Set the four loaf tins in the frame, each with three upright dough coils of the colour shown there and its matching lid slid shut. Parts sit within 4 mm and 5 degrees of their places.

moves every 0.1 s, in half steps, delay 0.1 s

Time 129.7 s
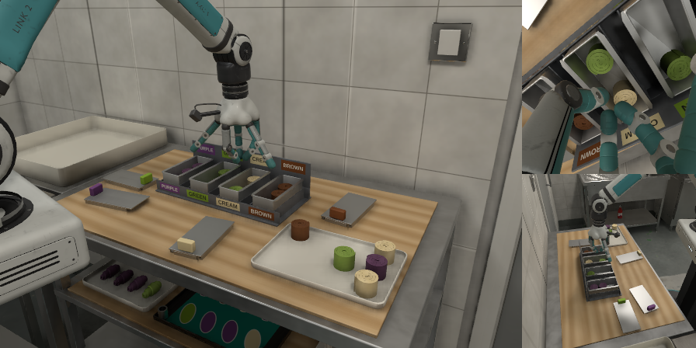C523 R486593494503600503554496584009t500487646i612464630m508510646r492511646l389464631e434475423

R506514497t500503498i497501502m498497498r502497498l502500502
Rt500501500i501500499m499500500r499500500l499499499
R503502500t500499501m500501501r500500501
Ri502499499
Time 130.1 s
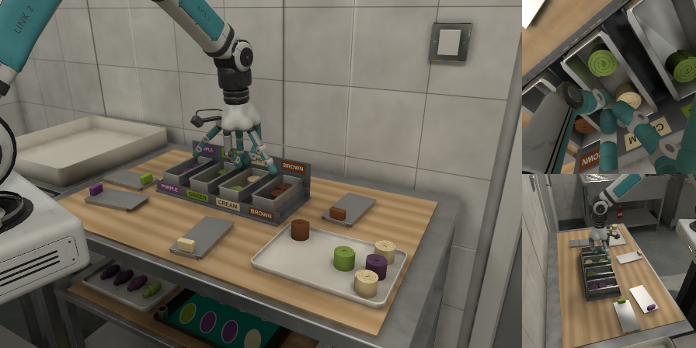C523 R486595494503600504554495584009t500488646i611464630m507510646r492510646l389464630e434475423

R501502499501502501500l498499498
R491504492501508501500l497499497
R484510485503516503500
R486526486504522504500l499500499
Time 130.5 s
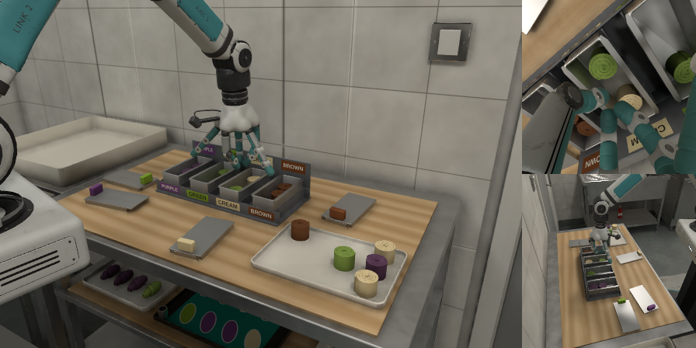C523 R484595492503600505559494580010t500487647i613463629m508511647r492510647l388463630e433474422

R491544489504526504500l499500499
R497550494503526503500
R500548497503522503500
R503540500503514503500
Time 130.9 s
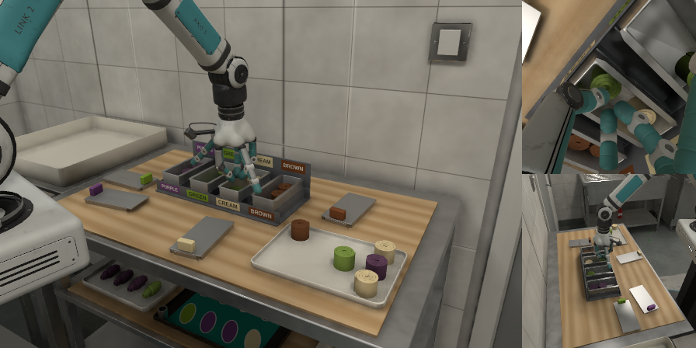C523 R482605491502600508573494568010t500487647i613463629m508511647r492510647l389464631e435476424

R503534500
R503522500
R503512500
R504510504
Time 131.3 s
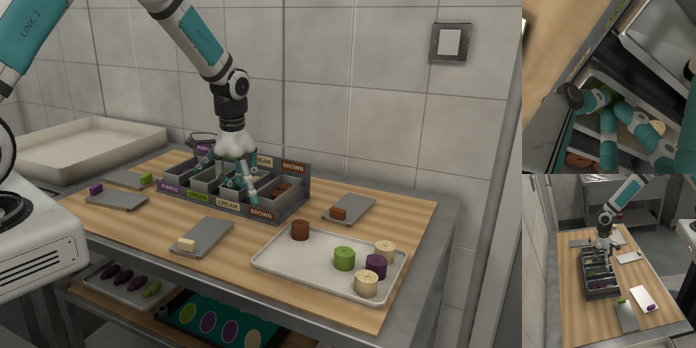C523 R482609491501600508575493566009t500488646i613463629m508511647r492510647l389464631e437478426

R507506507
R510504510t500498501
R510504510r500501500
R507504507
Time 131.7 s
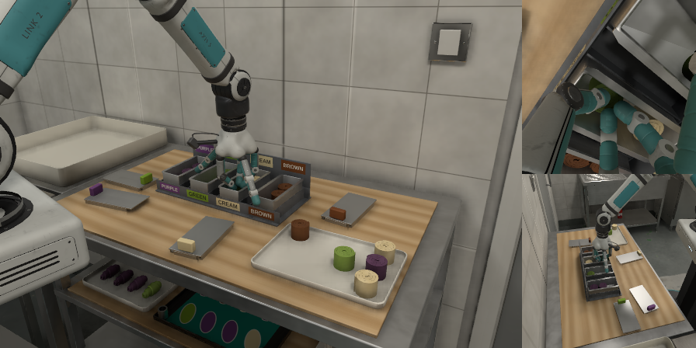C523 R483609492501600508575494566010t500487646i613463629m508511647r492510647l389464631e437479427

hold
R503496500
R503488500t500498502
R503472500t500500501
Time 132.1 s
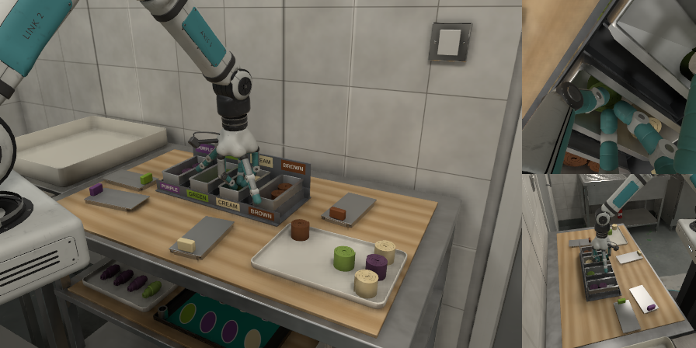C523 R484608493501600508575494566011t500486647i613463629m508511647r492511647l389464631e437479427

R503458500500496500500t500501500
R507454501499484499500t500501499
R511458503496472496500
R514464506493466496500
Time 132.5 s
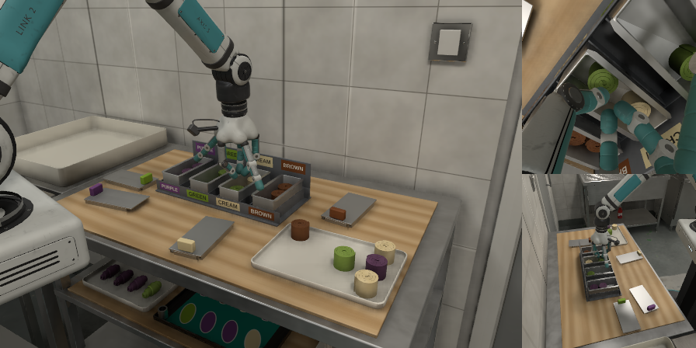C523 R485599493502600507567493574010t500487647i613463629m508511647r492511647l389464631e435475424

R513472507494468497500
R510484504496480499500
hold
hold
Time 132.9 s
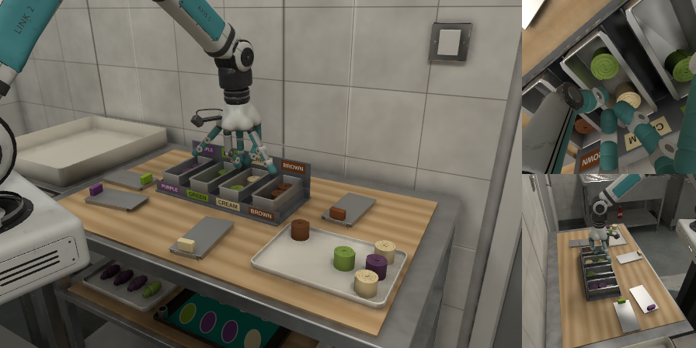C523 R486594494503600504554495584010t500487647i613463629m508511647r492511647l389464631e434475424

hold
R500502500501510501500t500497500m502503500r498502500
R496502501500518503500t500493500m504505500r496505500
R493502501500526506500t500490500m506508500r494508500
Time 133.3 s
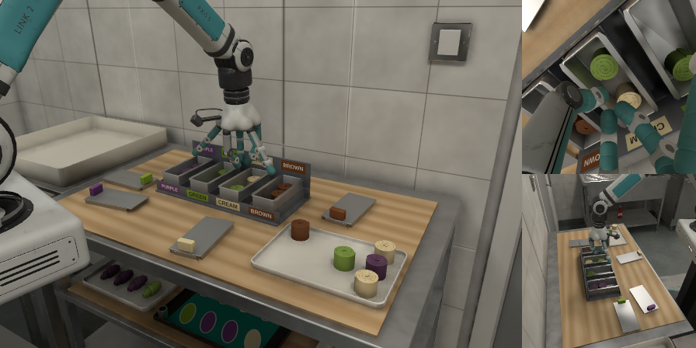C523 R485594494502600504560495580015t500484647i613463629m509513647r491512647l389464631e434475424

R492502500500530506500t500489500m507509500r493509500
R490502502500534506500t500489500m507510500r493510500
R487502502500538506500t500489500m507510500r493510500
R487502502499540507500t500489500m507510500r493510500
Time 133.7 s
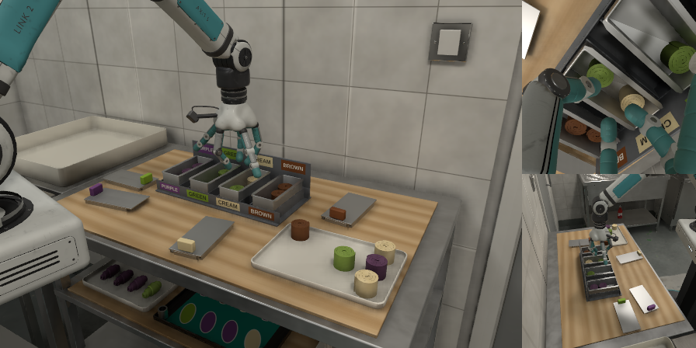C523 R482595494499600504580498560046t500468647i613463629m518525647r482525646l389464631e433475424

R487502502499540507500t500489500m507510500r493510500
R489502503499540507500t500489500m507510500r493510500
R489502503499540507500t500489500m507509500r493510500
R487502502499538507500t500489500m507509500r493509500
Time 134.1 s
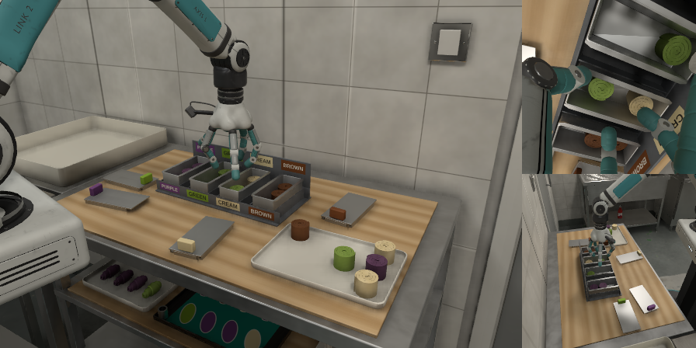C523 R479595495496600504593503537071t500456647i613463629m525535647r475535646l389464631e433475424

R487504502499538507500t500489500m507509500r493509500
R487504502499540507500t500492500m505508500r495507500
R489506503496540507500
R490508502496538507500
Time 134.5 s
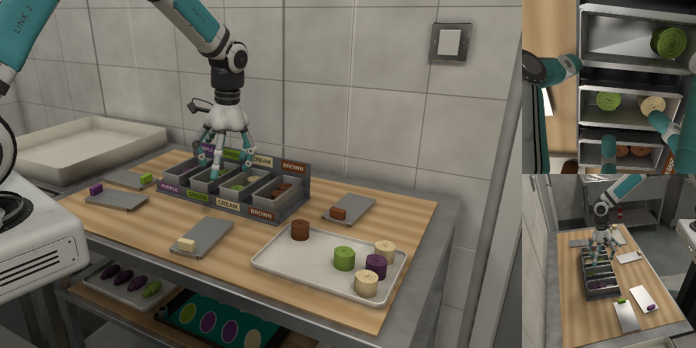C523 R476595495492600504599508508093t500445647i613463629m532544647r468544646l389464631e433475424

R492510503496538507500m501501500
R494512500497536506500
R497512500497532506500
R500512500497526506500
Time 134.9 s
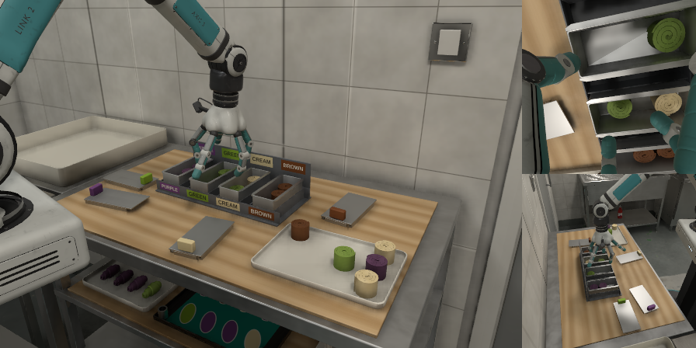C523 R474597495489599504597512481095t500445647i613463629m533545647r468544646l389464631e433476425

R501510501497520503500
R503506500499512501500
hold
R503502500
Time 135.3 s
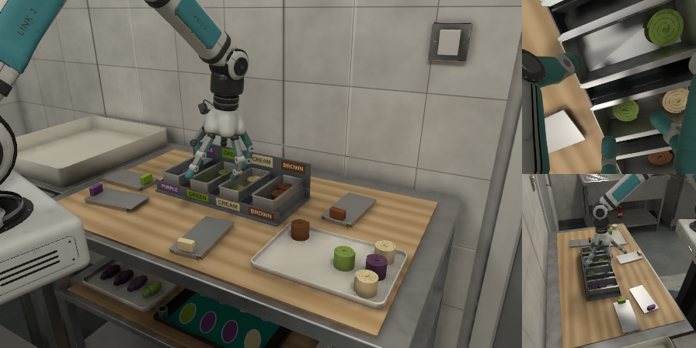C523 R473598495488599504595513471095t500445647i613463629m533545647r468544646l389464631e434476426

hold
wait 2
R501522499500498500500
R500542497
R500546500
